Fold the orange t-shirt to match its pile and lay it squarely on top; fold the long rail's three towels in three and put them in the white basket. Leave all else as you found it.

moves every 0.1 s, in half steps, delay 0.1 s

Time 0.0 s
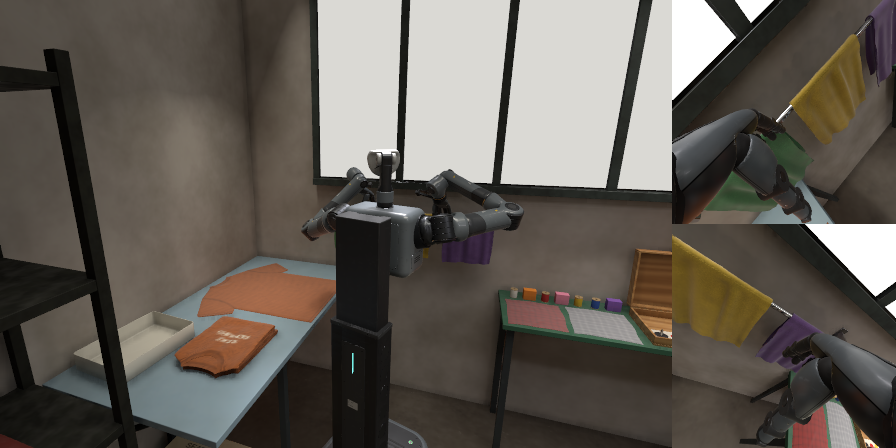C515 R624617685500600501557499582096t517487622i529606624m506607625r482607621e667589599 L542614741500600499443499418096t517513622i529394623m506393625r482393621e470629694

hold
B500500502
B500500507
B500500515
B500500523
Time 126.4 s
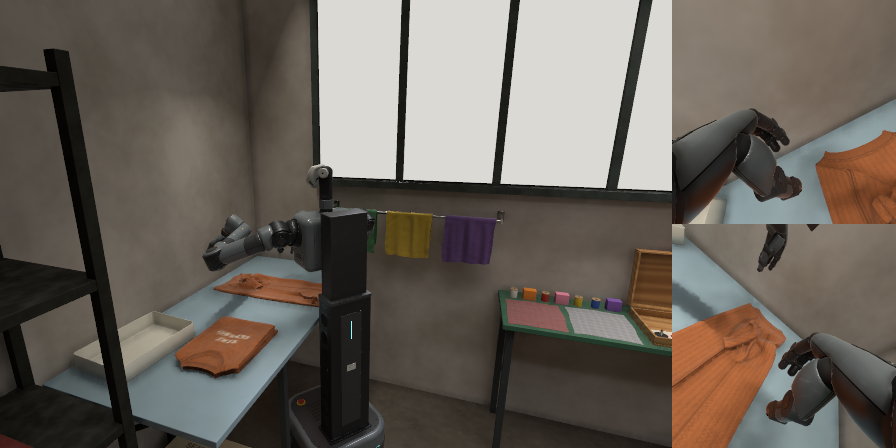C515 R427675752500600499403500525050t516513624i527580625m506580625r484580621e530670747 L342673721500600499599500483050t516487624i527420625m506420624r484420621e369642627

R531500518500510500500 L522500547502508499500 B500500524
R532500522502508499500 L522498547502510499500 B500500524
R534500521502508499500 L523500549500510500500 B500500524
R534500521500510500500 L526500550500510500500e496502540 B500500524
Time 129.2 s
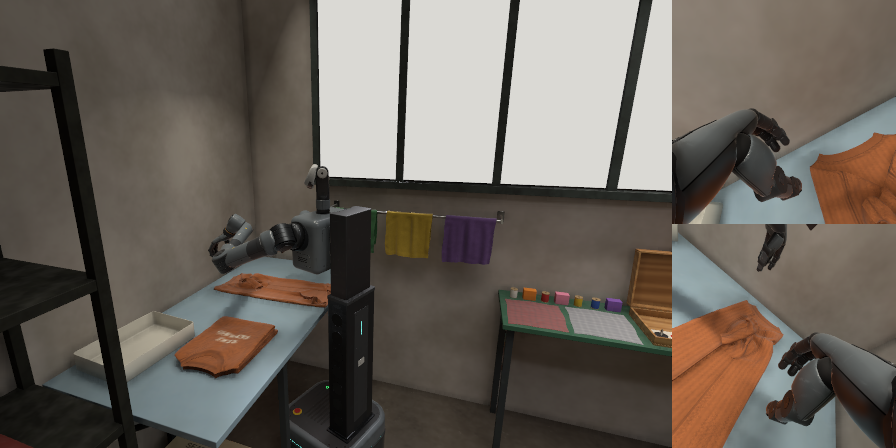C515 R430675753499600500404500527050t516513624i527580625m506580625r484580621e532671753 L344673725500600499598500480050t516487624i527420625m506420624r484420621e378646632

hold
hold
hold
R484500502 L499506498500502500500
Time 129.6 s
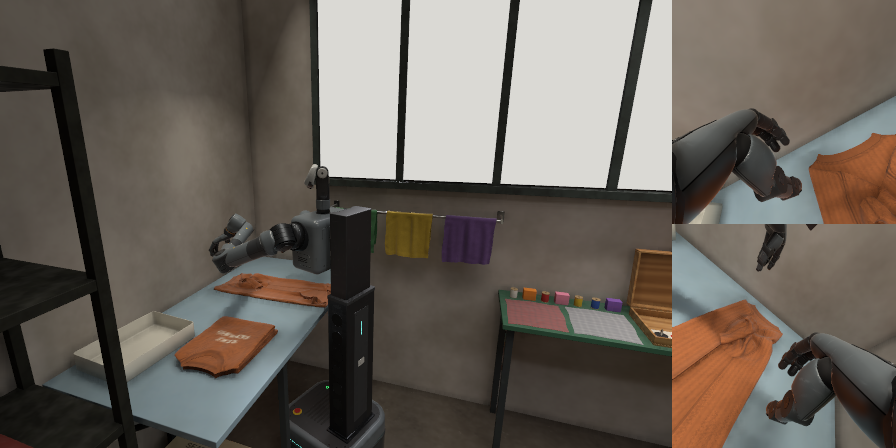C515 R430675753499600500404500528050t516513624i527580625m506580625r484580621e532671753 L345673726500600499598500480050t516487624i527420625m506420624r484420621e378646633

R464500505t500501500m500499500r500499500 L499512498500504500500
R447504507 L497518497500506500500
R435506508i500499500 L497522497500506500500t500499500m500501500
R423508510500498500500 L496526495500508500500
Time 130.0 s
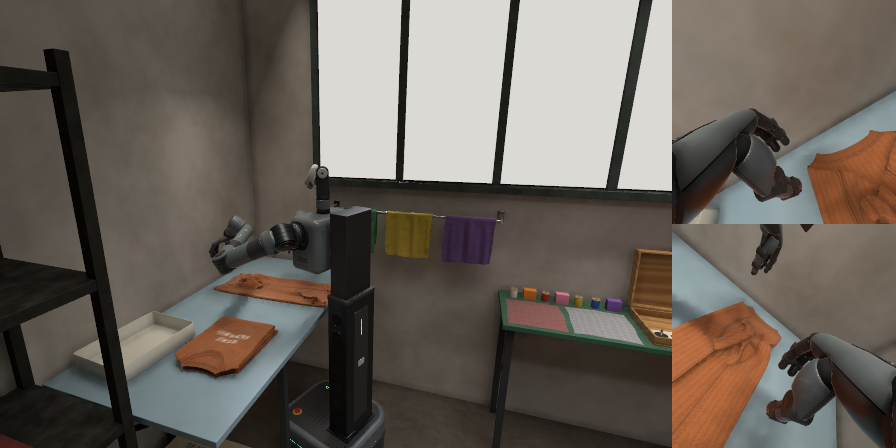C515 R421676755500600500404500528049t517514624i527580625m506579625r484580621e525671755 L344676725500600499597500477050t516487624i527420625m506420624r484420621e378647631

R417510513t500501500r500499500 L496528495500510500500i500501500m500500501r500501500
R415514513i500499500m500499500 L496528495500510500500m500501500
R415516513 L498530494502508499500t500499500
R416520515503498501500t500501500 L498532494502510499500
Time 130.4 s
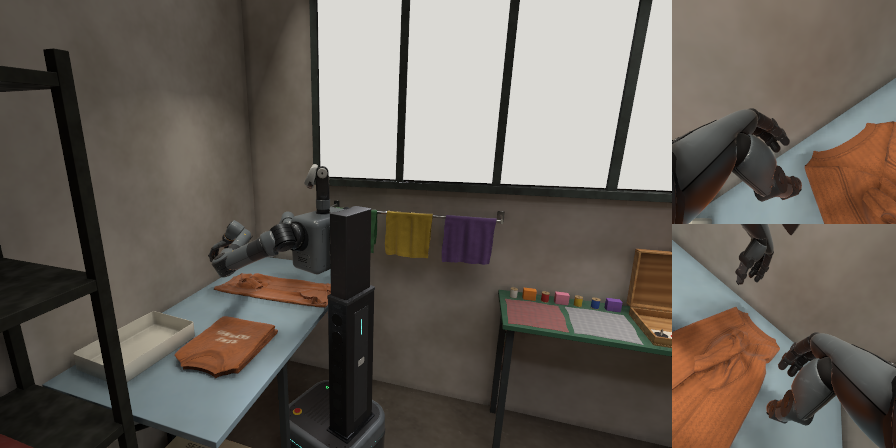C515 R403678758500600499404501528047t517515624i526579625m506579625r485579621e509669757 L343682724500600499595500470049t517486624i526421625m506421625r485421621e379649628

R417522517 L497530497500510500500
R418526516 L496530495500510500500
R423532517 L496530495500510500500i500501500r500501500
R425540516501498502500 L498530494500510500500
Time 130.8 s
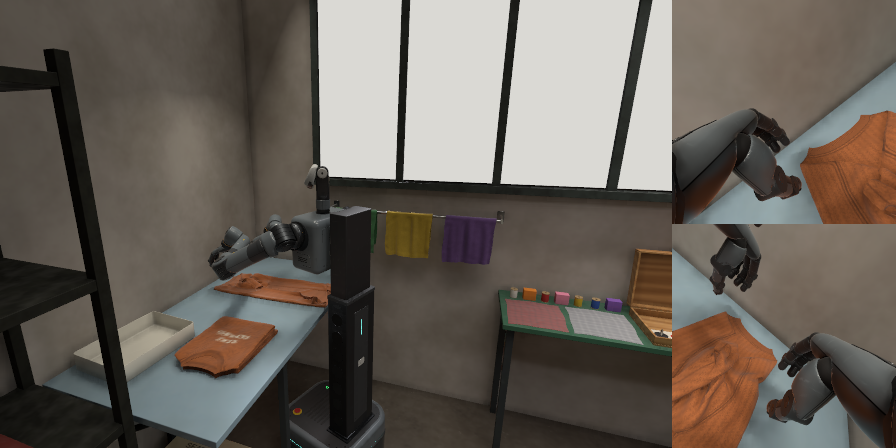C515 R384684762501600500404501527046t517515624i526578625m506578625r485579621e494666757 L343689723500600499593500463048t517485624i526421625m506421624r485421621e379651625

R428544515 L499528496502510499500
R437544514 L499526496502508499500
R444542515 L499524496500508500500t500499500i500501500e500500489
R456534513 L499518496500506500500m500501500
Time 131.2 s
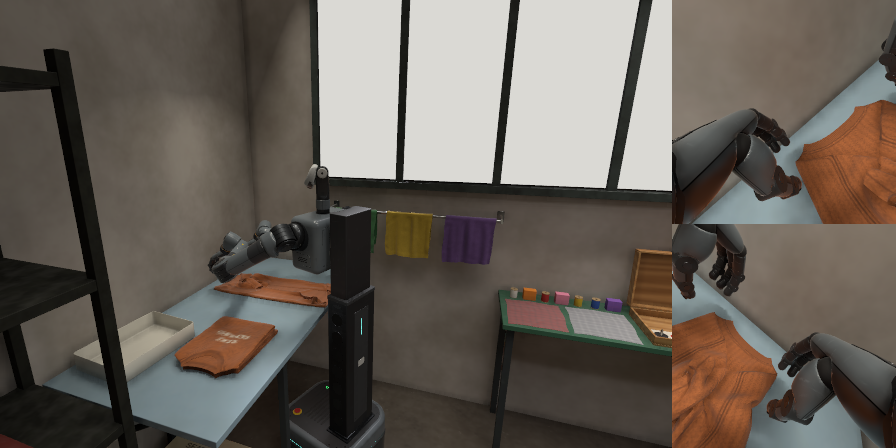C515 R369693765501600500403501526046t517515624i526578625m506578625r485579621e482663754 L342695722500600500590500456047t517485624i526422625m506421624r485421621e380653622

R469526508 L497512497501504502500
R486516503 L499508498
hold
hold
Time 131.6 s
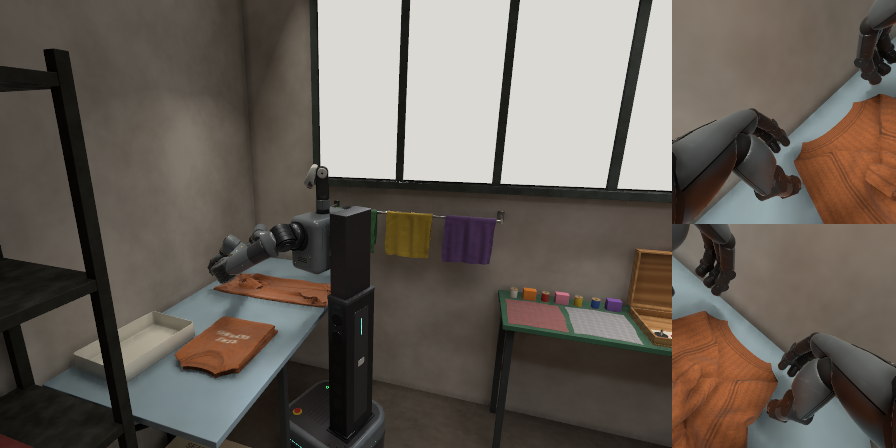C515 R363698767500600500403500526046t517515624i526578625m506578625r485579621e475661751 L342698722499600500589500454046t517485624i526422625m506422624r485421621e380653621

hold
R501500502 L501500502
L501500502 B500500502
R501500504 L501500504500502500500 B500500504
R504500505 L504498505 B500500507
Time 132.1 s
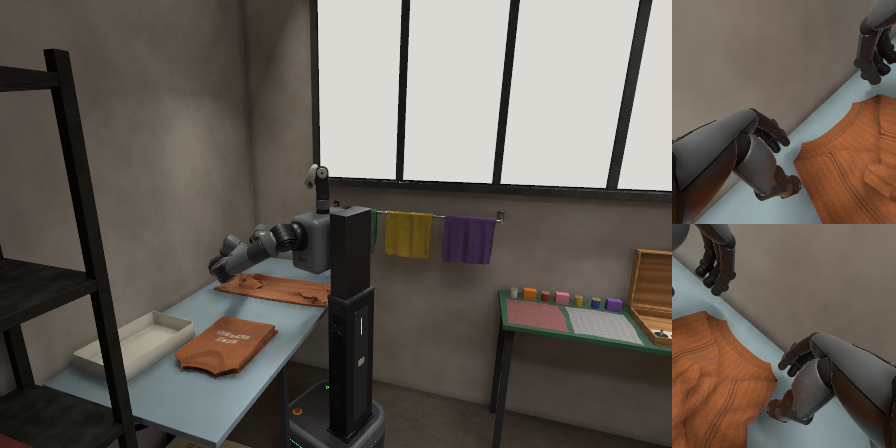C515 R363698767500600500403500526046t517515624i526578625m506578625r485579621e476661751 L342698722500600500589500454046t517485624i526422625m506422624r485421621e380653621

R507500506 L505498507 B500500509
R510498509500502500500 L504500511500502500500 B500500512
R514500514500504500500 L506500517500504500500 B500500514
R516500520500504500500 L510500522500504500500 B500500515
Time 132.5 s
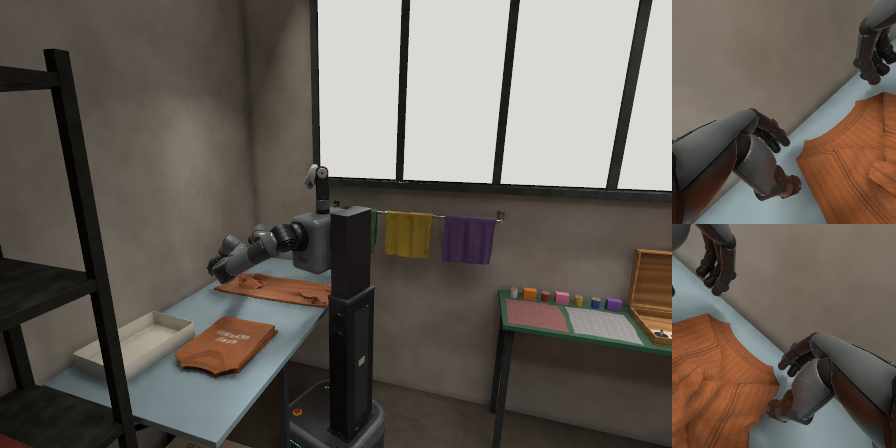C515 R362698765500600500403500524046t517515624i526578625m506578625r485579621e474661751 L341698720500600500589500455046t517485624i526422625m506422624r485421621e381653619

R519500523500504500500 L513500527500504500500 B500500517
R523500527499506498500 L514498531500506500500 B500500518
R527500530499508498500 L517498534500508500500 B500500520
R527498532500508500500 L519500538500508500500 B500500521
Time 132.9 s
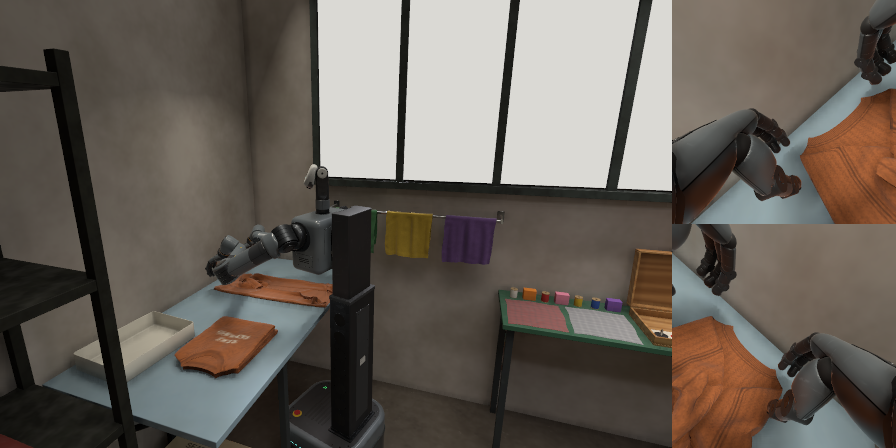C515 R360698763500600500403500523046t517515624i526578625m506578625r485579621e473662752 L340698718500600500590500456046t517485624i526422625m506422624r485421621e383654618

R531500535500508500500 L518502540500506500500 B500500522
R531500537500508500500 L518498542502508499500 B500500522
R532500539500508500500 L520498546502508499500e499494530 B500500523
R534500538500508500500 L522500547500508500500 B500500523
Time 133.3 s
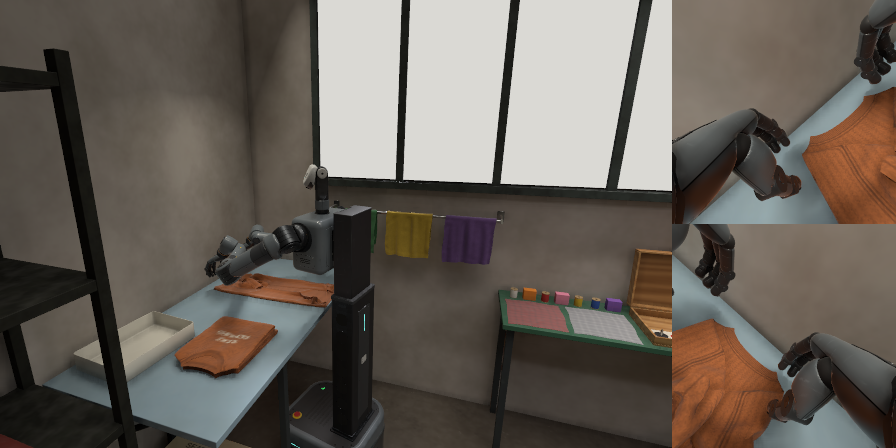C515 R359698762500600500403500522046t517515624i526578625m506578625r485579621e472664754 L339698716500600500590500457046t517485624i526422625m506422624r485421621e386654618

R535500540500508500500 L520500546500508500500 B500500523
R535500542500508500500 L520498548500510500500 B500500522
R535500542500510500500 L522500547500510500500 B500500522
R535500540500510500500 L522500545501508502500 B500500521
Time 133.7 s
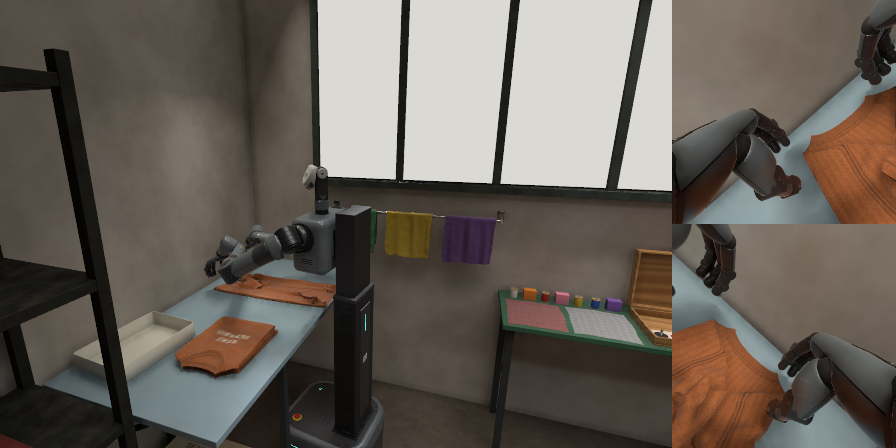C515 R359698762500600500402500521046t517515624i526578625m506578625r485579621e472665755 L339698716500600500590500457046t517485624i526422625m506422624r485421621e388653618

R532500539499508498500 L519498544501508502500 B500500520
R532500539499508498500 L518498542500508500500 B500500518
R531500535500508500500 L518500542500508500500 B500500516
R528500534500506500500e528498517 L519500540500508500500 B500500514
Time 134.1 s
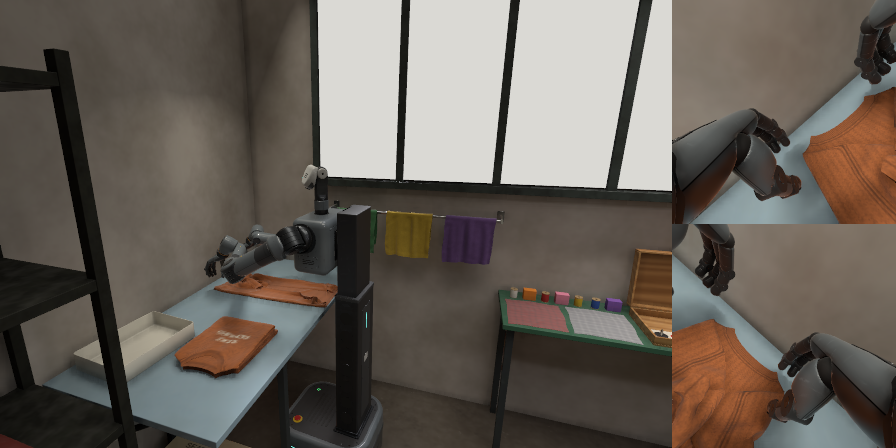C515 R359698762500600500403500522046t517515624i526578625m506578625r485579621e472666757 L339698716500600500590500457046t517485624i526422625m506422624r485421621e391653619

R525500531500506500500 L515498535500506500500 B500500513
R523500526500506500500 L513498529500506500500 B500500511
R519500521502504499500 L512500525e500492517 B500500509
R516500520502504499500 L510500522502504499500 B500500506
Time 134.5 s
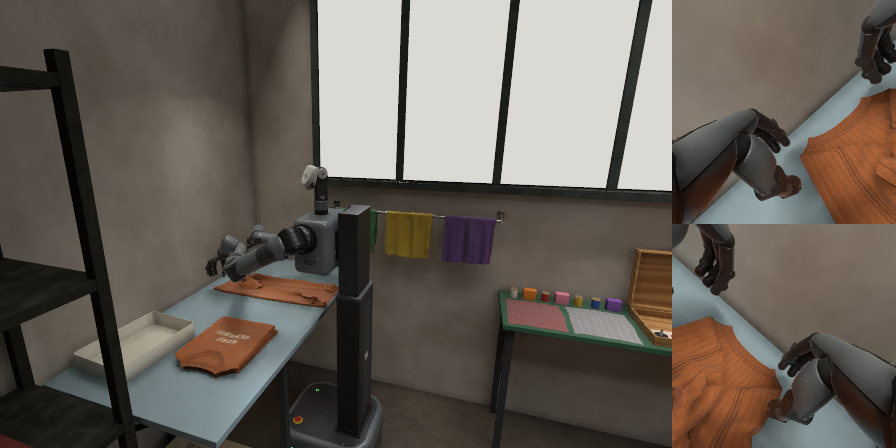C515 R360698764500600500403500523046t517515624i526578625m506578625r485579621e473666759 L340698718500600499590500456046t517485624i526422625m506422624r485421621e393652621

R515500516500504500500 L509500518
R511500513 L508500516501504502500
R509500512499502498500 L505500513
R507500506 L503500507
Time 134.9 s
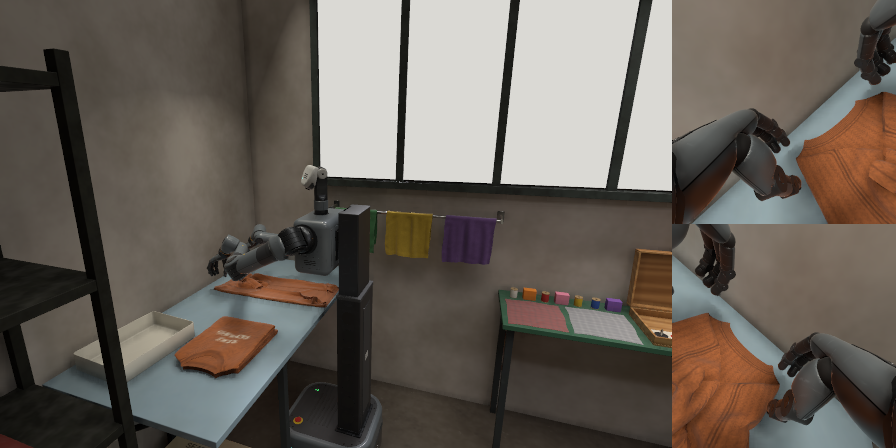C515 R362698766500600500403500524046t517515624i526578625m506578625r485579621e475667760 L341698721500600500589500454046t517485624i526422625m506422624r485421621e393651623

R503500503
hold
hold
R494508502500502500500i500499500r500499500 L496508501500498500500
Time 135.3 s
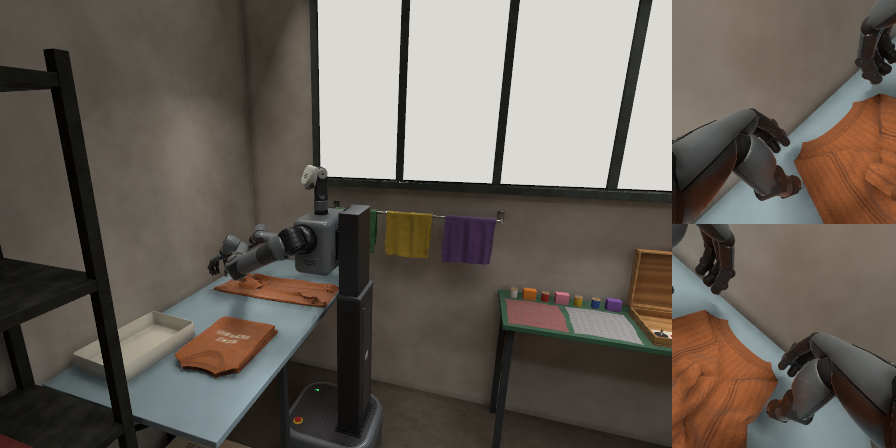C515 R363698767501600500403501525046t517515624i526578625m506578625r485579621e475666760 L342698722500600500589500454046t517485624i526422625m506422624r485421621e394651624

R489518504500504500500r500498500 L491516504r500501500
R483526506500506500500t500504500i500497500m500498500 L486526508500496500500t500496500i500503500m500501500
R479534506500508500500t500502500i500498500r500498500 L481534507500494500500t500498500i500502500m500502500r500502500
R479540506501508502500t500504500i500497500 L481540507500494500500t500496500i500503500
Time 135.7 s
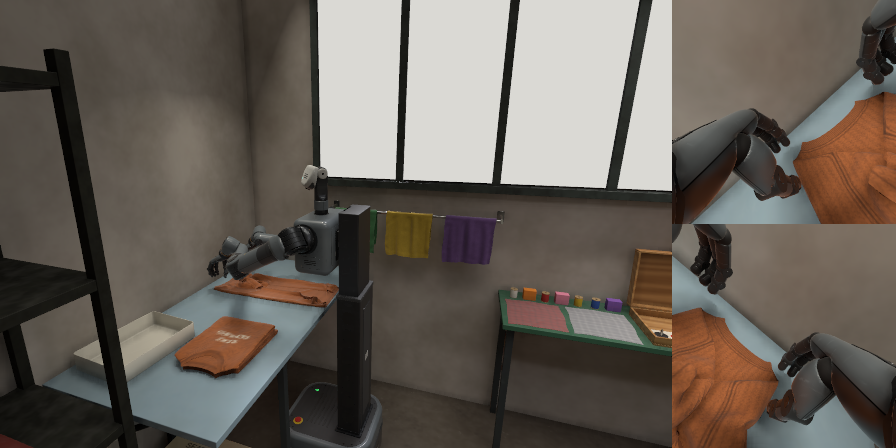C515 R361701768501600500404501528045t517516624i526577625m506578625r485577621e473667759 L340701723500600500590500455045t517484624i526423625m506422624r485422621e394651626

R483544506501508502500t500499500i500500499 L485546506500494500500t500501500i500500499
R489544504t500499500i500501500 L489546504t500501500i500499500
R494538502t500499500i500501500 L492542501t500501500i500499500
R497530499 L496534500
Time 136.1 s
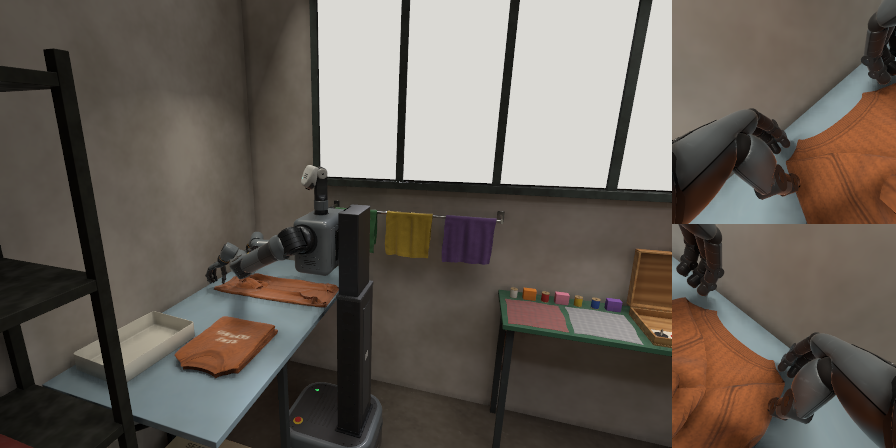C515 R357712769500600500406500533042t517517624i526576625m506576625r485576621e470669755 L336712724500600500591500459042t517483624i526424625m506424624r485423621e398653633

R500522500 L500524500
R500510500 L500512500
R500504500
hold
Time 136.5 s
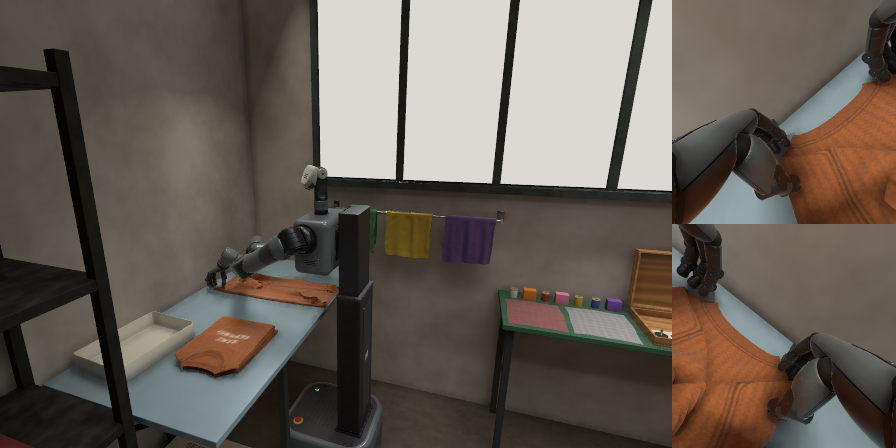C515 R357716769500600500405500533042t517517624i526576625m506576625r485576621e470669754 L336717724500600500591500459042t517483624i526424625m506424624r485423621e399654634

hold
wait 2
L500502500
R500504500 L500504500
R500506500 L500506500
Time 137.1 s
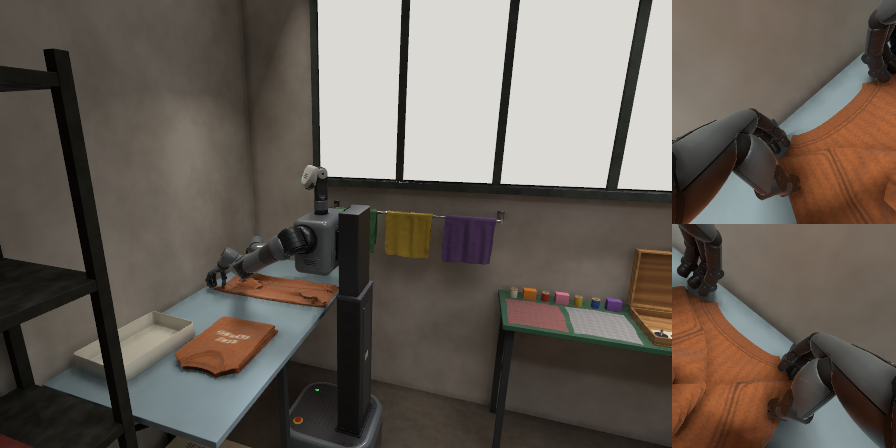C515 R357716769500600500406500533042t517517624i526576625m506576625r485576621e470669754 L336717724500600500591500459042t517483624i526424625m506424624r485423621e399654634

R500506500 L500506500
R500506500 L502506499
R502506499 L502506499
R502506499 L500506500
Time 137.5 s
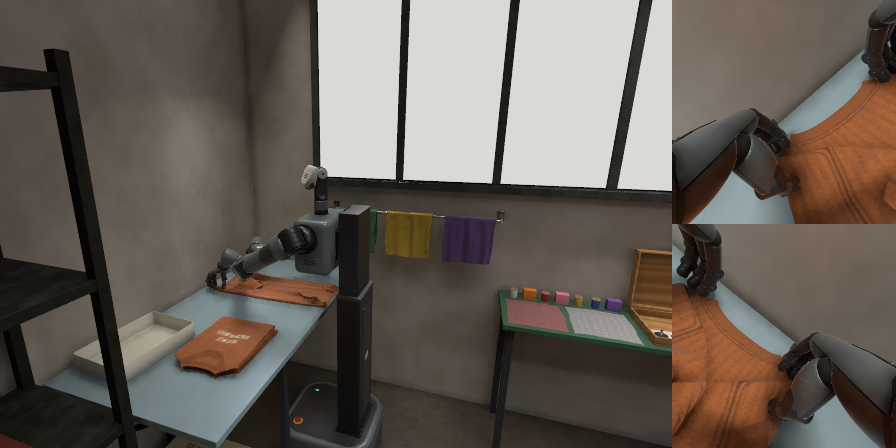C515 R356717769500600500406500533042t517517624i526576625m506576625r485576621e470670754 L336718724500600500591500459042t517483624i526424625m506424624r485423621e400655634

R500506500 L500506500
R500506500 L500506500
R500508500 L498506501
L498508501
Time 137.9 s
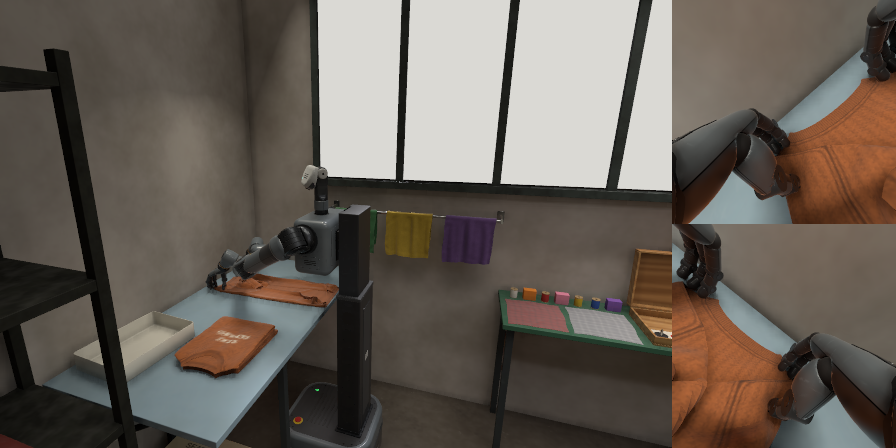C515 R357718769500600500406500533042t517517624i526576625m506576625r485576621e470670754 L336719724500600500591500459042t517483624i526424625m506424624r485423621e400655635

hold
Rt501503500i500498500m500499500r500495500 L500506500t500496500i500502500r500505500
R502508499t501510499i500494499m500497499r501494500 L501508497t501489498i500506499m500503499r501506500
Rt501517497i499491499m500495499 Lt502482497i499509498m500505499
